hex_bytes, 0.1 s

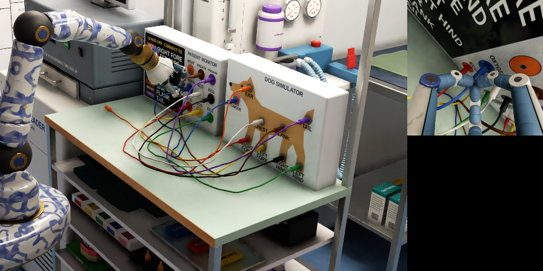R -36 725 1998, 59 70 40, 77 -36 -53, 6, tips 0 -12 133, 9 5 132, -9 5 133. Base. Camera 842, 2 40 92, 100 -5 0

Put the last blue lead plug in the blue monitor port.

8007F97FF7DC8B67DBEF58008008008118047FF800800800800800800
